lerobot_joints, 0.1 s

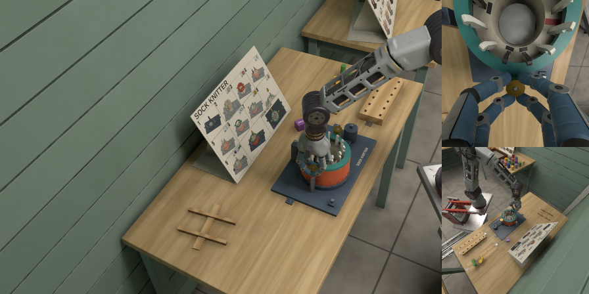R joints 8 18 114 0 49 -156, 781 -69 133, 0 0 -100, -84 54 0, 9, tips 18 -13 147, 18 12 147, -18 8 147, -18 -8 146. Torso joints 312. Camera 1029 940 1335, 2 -69 -72, -99 8 -10
{"j1.pos": 8.3, "j2.pos": 17.8, "j3.pos": 113.8, "j4.pos": 0.1, "j5.pos": 48.5, "j6.pos": -155.8, "grip.pos": 7, "thumb_x.pos": 18.2, "thumb_y.pos": -13.0, "thumb_z.pos": 147.1, "index_x.pos": 18.4, "index_y.pos": 11.6, "index_z.pos": 146.7, "middle_x.pos": -18.4, "middle_y.pos": 8.1, "middle_z.pos": 147.0, "ring_x.pos": -18.4, "ring_y.pos": -7.9, "ring_z.pos": 146.4, "t1.pos": 312.1}

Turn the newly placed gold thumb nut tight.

{"j1.pos": 8.5, "j2.pos": 17.6, "j3.pos": 114.1, "j4.pos": 0.2, "j5.pos": 48.4, "j6.pos": -127.1, "grip.pos": 0, "thumb_x.pos": 18.2, "thumb_y.pos": -1.9, "thumb_z.pos": 143.1, "index_x.pos": 18.4, "index_y.pos": -0.1, "index_z.pos": 141.8, "middle_x.pos": -18.4, "middle_y.pos": -0.7, "middle_z.pos": 142.4, "ring_x.pos": -18.4, "ring_y.pos": -0.1, "ring_z.pos": 142.9, "t1.pos": 312.1}
